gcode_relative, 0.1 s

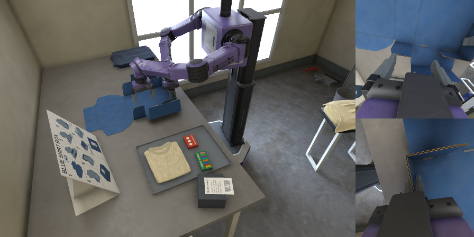R 383 59 30, -4 34 -94, 99 16 2, 7. L 568 153 136, 0 0 -100, -99 -16 0, 94. Base. Camera 593 1207 894, -15 -73 -66, -97 24 -5

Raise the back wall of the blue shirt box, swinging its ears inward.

T1 G91 G1 X0.0 Y0.0 Z0.0 A0.0 B0.0 C0.0 S0.0
T2 G91 G1 X3.2 Y0.9 Z-6.5
